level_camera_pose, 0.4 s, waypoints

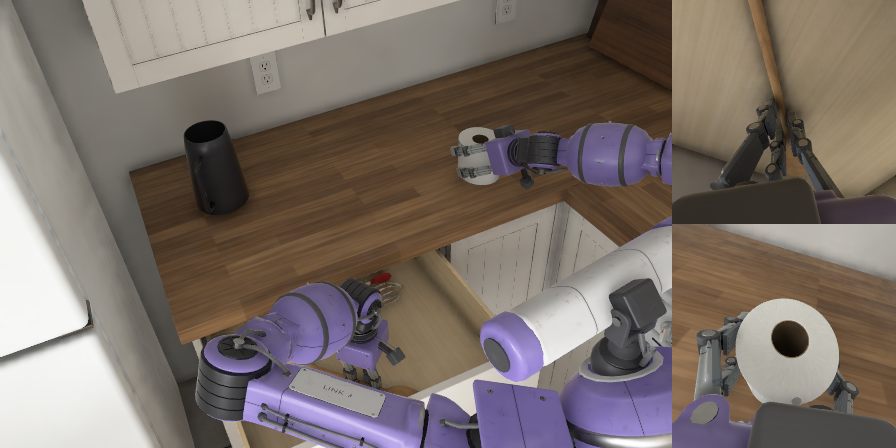R 259 902 1294, -42 50 76, 88 1 48, 97. L -42 1100 789, 0 100 0, 42 -1 91, 10. Camera 1119, -6 64 76, 100 10 0
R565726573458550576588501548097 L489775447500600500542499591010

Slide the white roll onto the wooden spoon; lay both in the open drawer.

R565725574458550576588501548095 L489773447500600500542500591000
